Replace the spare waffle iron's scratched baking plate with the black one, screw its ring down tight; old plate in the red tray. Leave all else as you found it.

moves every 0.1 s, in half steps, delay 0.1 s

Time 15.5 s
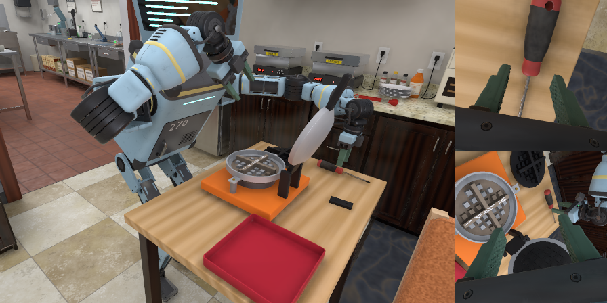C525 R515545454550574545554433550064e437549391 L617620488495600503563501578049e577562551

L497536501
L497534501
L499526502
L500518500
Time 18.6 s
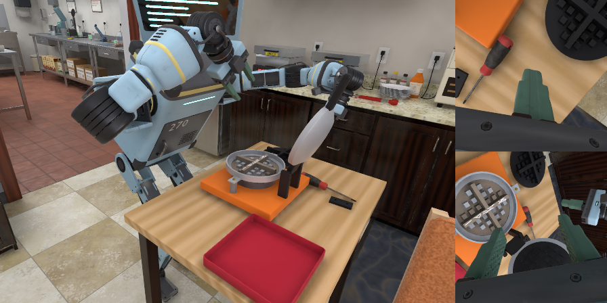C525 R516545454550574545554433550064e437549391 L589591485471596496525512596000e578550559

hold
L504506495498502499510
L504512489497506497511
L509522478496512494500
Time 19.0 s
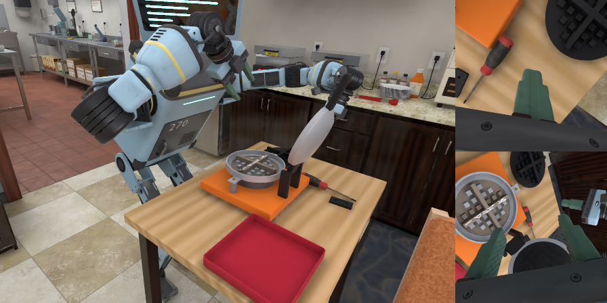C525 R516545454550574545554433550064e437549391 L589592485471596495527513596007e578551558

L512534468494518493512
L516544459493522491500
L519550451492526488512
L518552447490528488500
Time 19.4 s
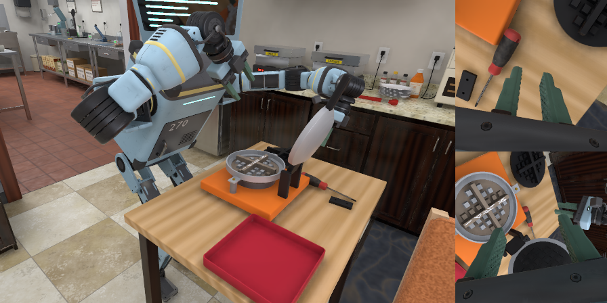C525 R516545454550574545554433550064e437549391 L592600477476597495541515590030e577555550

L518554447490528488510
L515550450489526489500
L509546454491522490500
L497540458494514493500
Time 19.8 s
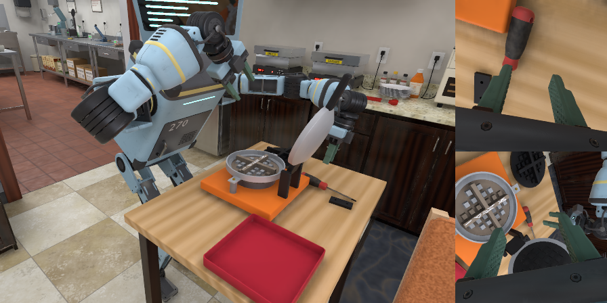C525 R515545454550574545554433550064e437549391 L595610467482598492558517580046e575559542

L484534464
L481524476
L487514484
hold
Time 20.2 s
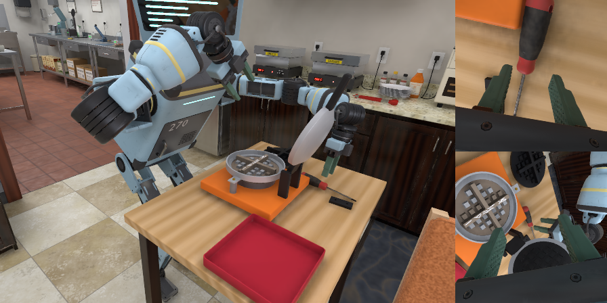C525 R515545454550574545554433550064e437549391 L593618459484598491563517575046e572563535

L498502499
hold
L500500500
L500500500500500500497
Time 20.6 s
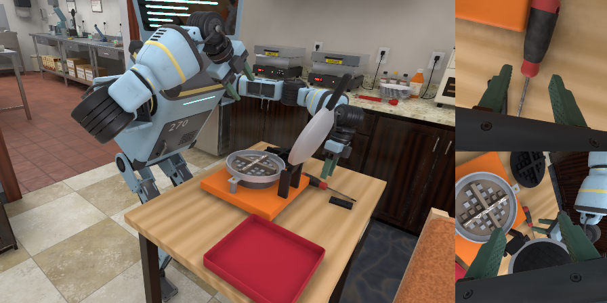C525 R516545454550574545554433550064e437549391 L592618459484598491563517576046e572563535

L499508497
L499520497500500500495
L497532497
L495538496
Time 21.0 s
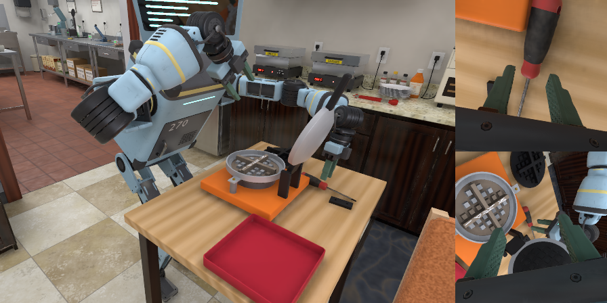C525 R515545454550574545554433550064e437549391 L592621458484598491563517576039e571565534

L493534495
L494524498
L496512499
L500504500498500499497
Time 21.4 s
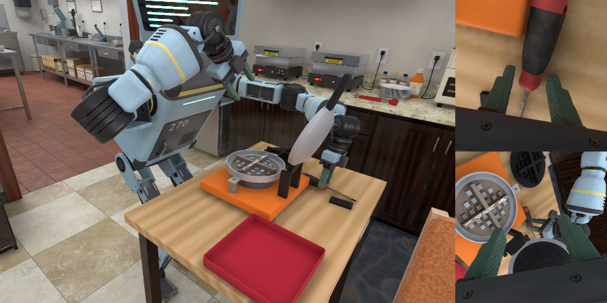C525 R515545454550574545554433550064e437549391 L591628458484598491563517575039e571568534

L500500500
hold
hold
hold
hold
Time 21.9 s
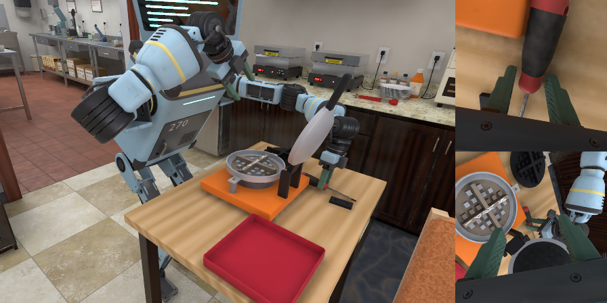C525 R515545454550574545554433550064e437549391 L591628458484598490563518575036e571568535

L500502500
L500506500
L498508499
L499508497
L499508497
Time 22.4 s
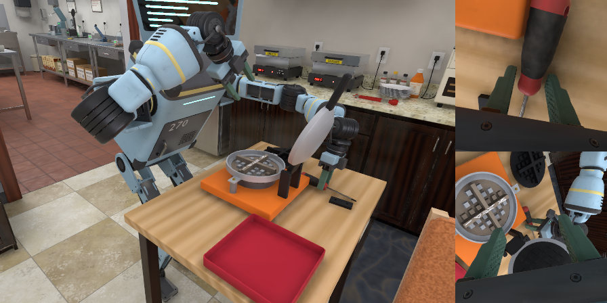C525 R515545454550574545554433550064e437549391 L591629458484598490563518575036e571569534

L500500500
hold
hold
hold
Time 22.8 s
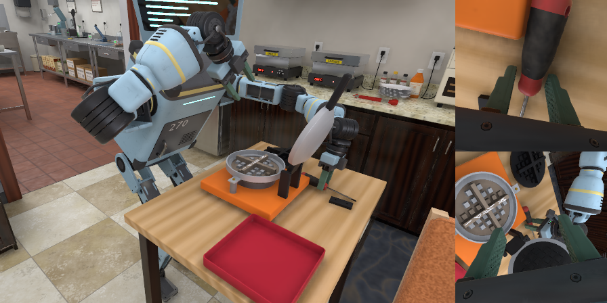C525 R515545454550574545554433550064e437549391 L591629458484598490563518575036e571569534

hold
hold
L500500500502502501500
L502500501502502501464
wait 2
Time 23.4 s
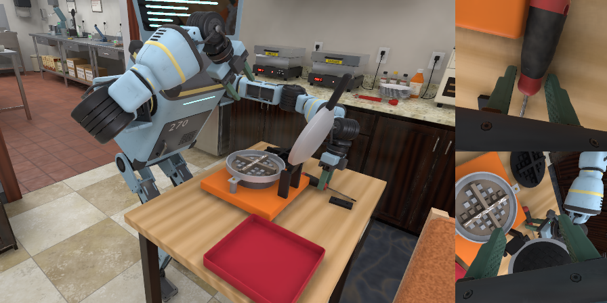C525 R515545454550574545554433550064e437549391 L591629458484598491564517575027e571569534

hold
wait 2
L500494500
L501486503
L505478504
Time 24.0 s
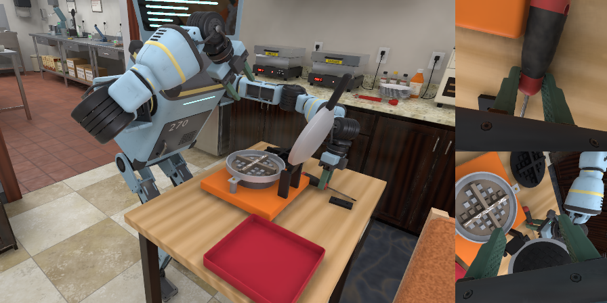C525 R516545454550574545554433550064e437549391 L591628458484598491564517575027e571568534

L506476507
L505478504
L503484503
L503490503
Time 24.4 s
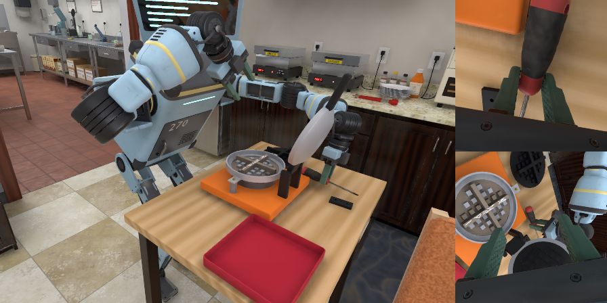C525 R516545454550574545554433550064e437549391 L592623459484598491564517575027e572566535

hold
hold
hold
L500492506500498500500
L499480515
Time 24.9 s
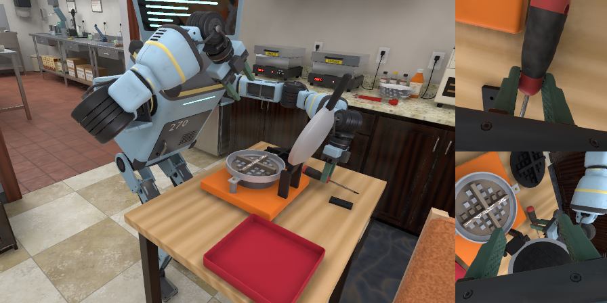C525 R516545454550574545554433550064e437549391 L592623459484598491564517575027e572566536

L500460528501496503500
L500446539502492507500
L497432548502490507500
L493424553501488509500
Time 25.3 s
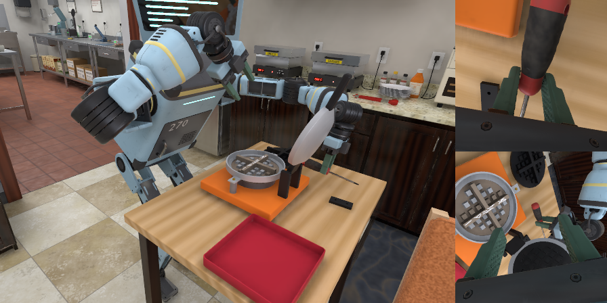C525 R515545454550574545554433550064e437549391 L592615465482598491561518577027e574562541

L479420550504482512500
L463420540504476517500
L448426525505470521500
Re502500501 L434432515505464526500e504474529
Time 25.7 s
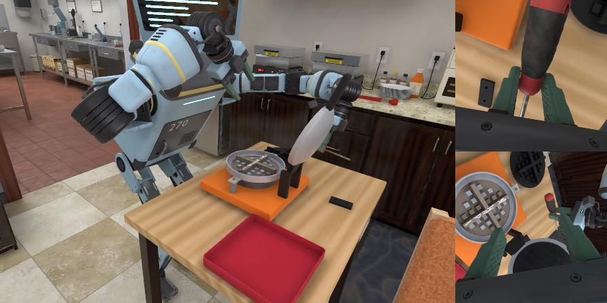C525 R516545454550574545554433550064e437549391 L586596476474596489545522587027e578554555

L430436510505462526500
L430436505505462526500
L428438504505464526500
L430438505505464526500
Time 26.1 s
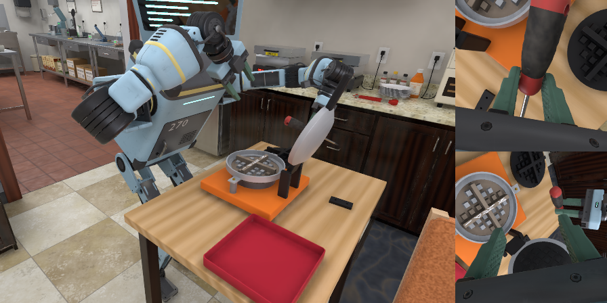C525 R515545454550574545554433550064e437549391 L573584477462591484518524595027e578551559

L430438505505462526500
L430438503505462526500e498480527
L430436503505462526500e497478531
L433440502505462526500e496478526
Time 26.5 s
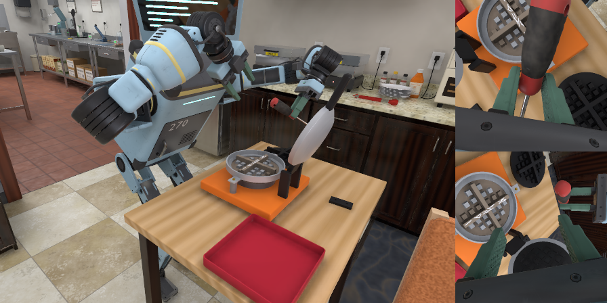C525 R516545454550574545554433550064e437549391 L557570478452584475486521597027e578547565

R500500500502502501500 L431452495505462526500e497484525
R500500500503504503500 L433468485503464525500e497488518
R501500498504508506500 L434496471503464525500e499498502
R503500499508512507500 L437520457504466523500e500502494
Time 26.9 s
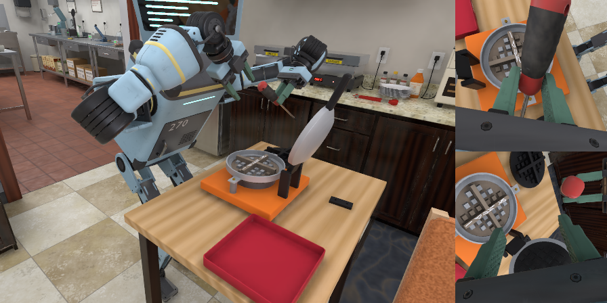C525 R515545454549574545557433548064e437549391 L540560476446574461453511587027e577543570

R503500499510512508500 L446530456503470520500
R501500498508512507500 L457530460502476516500
R500500500504510506500 L472524472502484511500
R499500502503506503500 L483516483502490507500
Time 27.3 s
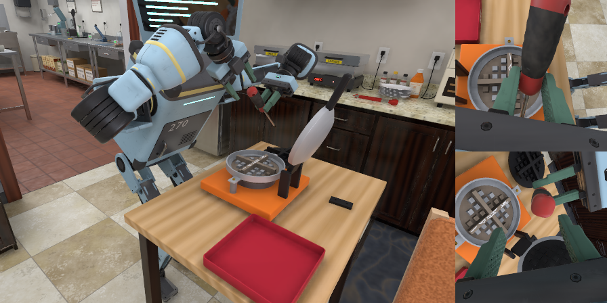C525 R516545454549574545564434539064e437548391 L529566467445568451435501576027e577544566

hold
R500500500
L500500500
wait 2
R505506504
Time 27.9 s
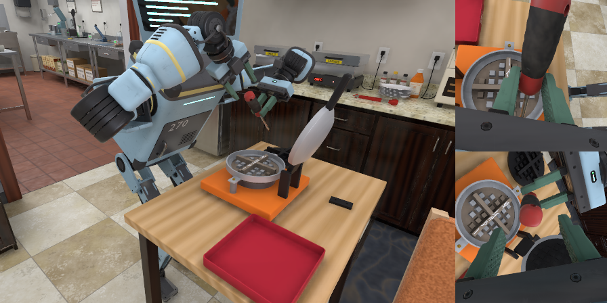C525 R516545454549574545566434537064e437548391 L528567465445567450432500574027e577544566

R509514510499500502500
R516524519
R522532526499502502493
R526538527
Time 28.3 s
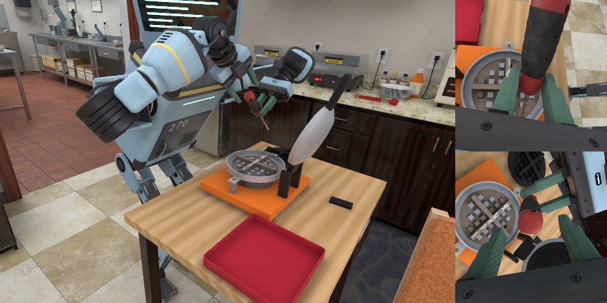C525 R518549457549575545566435537064e439549392 L528567465445567450432500574027e577544566

R527540525499500502490
R526540523
R524538522e518506505
R517528517
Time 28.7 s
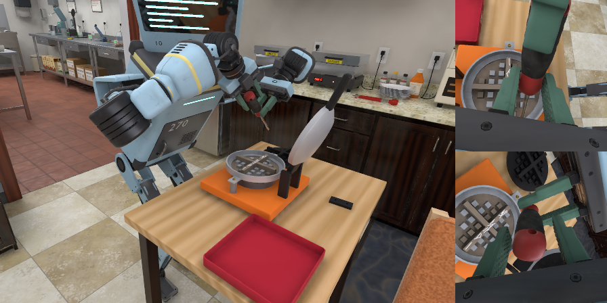C525 R525559463548576544567436537050e445551393 L528567465445567450432500574027e577544566

R511516511
R505508504
R502504501500500500497
R500500500500500500497
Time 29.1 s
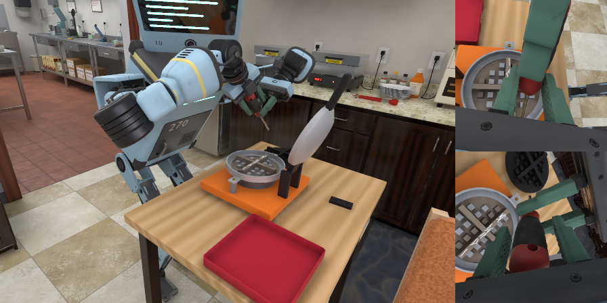C525 R526561464548576544567436537050e447552394 L528567465445567450432500574027e577544566

R500500500500500500460
R500500500500500500460
R500500500500500500465
hold
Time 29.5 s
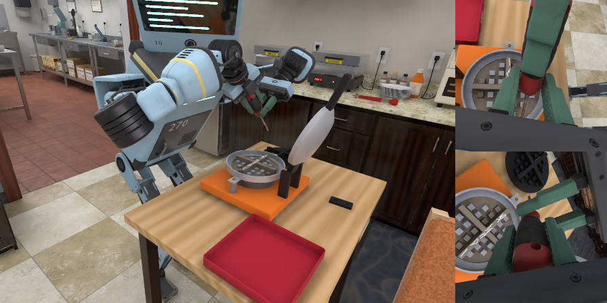C525 R526561465548576544567436537034e447552394 L528567465445567450432500574027e577544566

hold
hold
R500500500500500500512
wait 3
R500500500491486490500
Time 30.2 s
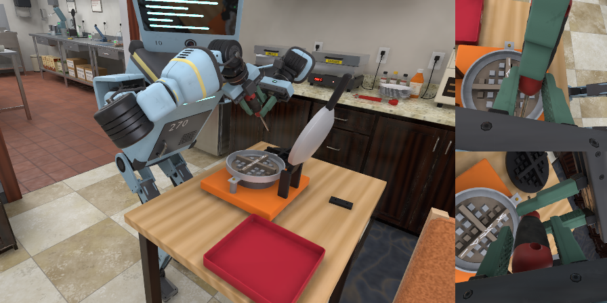C525 R526561465548576544567436537046e447552394 L528567465445567450432500574027e577544566

R500500500475460475500
R500500500460438463500
R500500500450424457500
R500500500448422457497
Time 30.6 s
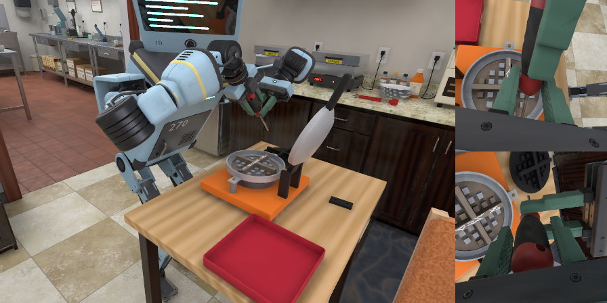C525 R526561464548575545543435563046e447554394 L528567465445567450432500574027e577544566

R502500501452426458500e508512501
R500500500465446467495
R500500500484474485500
R500500500495494496461
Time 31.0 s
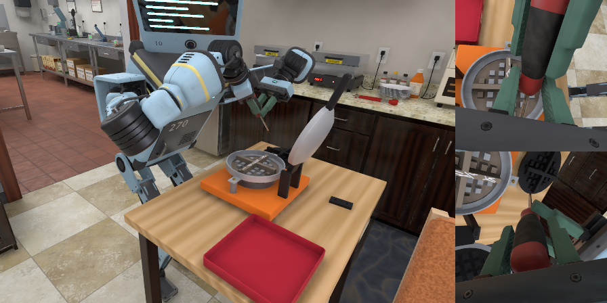C525 R526561465548576544485457589039e449557394 L528567465445567450432500574027e577544566

R500500500500500500500
hold
hold
hold
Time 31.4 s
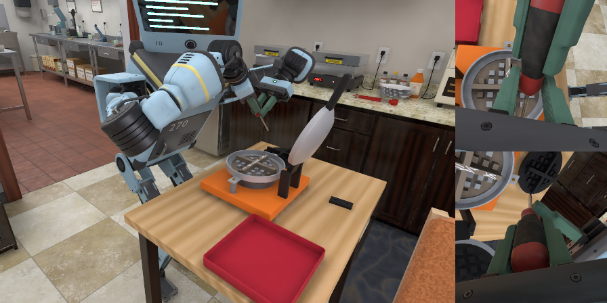C525 R526561464548576545481459589029e450557394 L528567465445567450432499574027e577544566

hold
L500500500500500500523
hold
hold
hold
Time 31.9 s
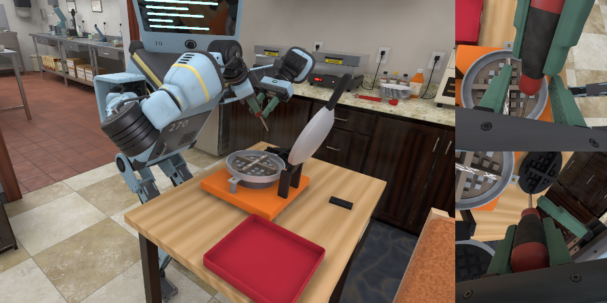C525 R526561464548576545481459589029e450557394 L528567465445567450432499574050e577544566

L503496503
L510488508
L521474519
L533460530
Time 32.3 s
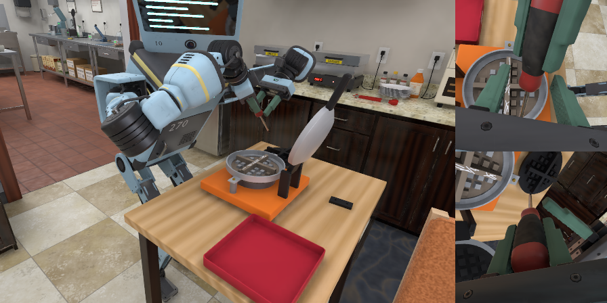C525 R526561464548576545481459589029e450557394 L530564467445567450432499574050e577544568

L547456544497500501500
L560464557497498503500e500506562
R504500501507514509500 L567490571493498506500e499522581
R507502505520538525500 L571522578488496510500e497550597
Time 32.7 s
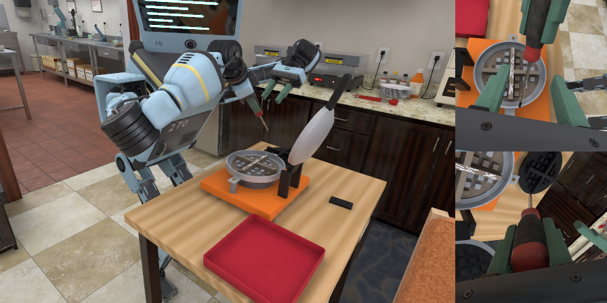C525 R526561464548576545483458589029e449557394 L541557477444565448432500573050e577544576

R514504509526556538500 L572546581486496514500e490564603
R520506516523564545500 L571554583485496516500e481562600
R528508522516568549500 L569554582485496516500e473554593
R537510527510572553500 L568552580486494514500e469540582
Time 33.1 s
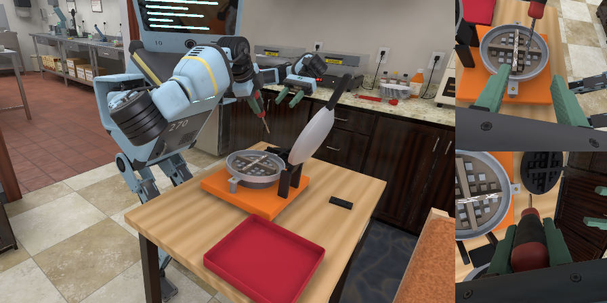C525 R531563468540584536542448575029e457548399 L558568498439551439429500570050e573559604

R545510532503576555500 L564548574489494513500
R548512536494578554500 L553542563489496511500
R548510536491580550500e580436599 L540532547491498507500
R545510534487584544500e569446604 L525520529
